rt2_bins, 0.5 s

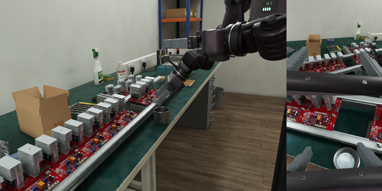R 394 -303 126, 63 -25 -74, -39 -92 -2, 95. L 455 14 378, 40 -92 -7, -92 -40 -1, 110. Camera 745 524 428, -31 -90 -31, -94 34 -4

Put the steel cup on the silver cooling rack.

0 97 122 115 127 135 112 35 128 128 128 128 128 128 0
